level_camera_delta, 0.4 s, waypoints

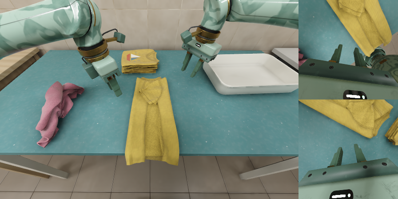R 157 273 390, -15 99 1, -65 -11 75, 36. L -116 272 285, 15 99 1, 61 -9 -79, 37. Base. Head 0 49. Camera 417, 0 75 66, 100 0 0

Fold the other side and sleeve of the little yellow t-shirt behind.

R518498499498507503500 L488498512501506501500 B500500500 E500500
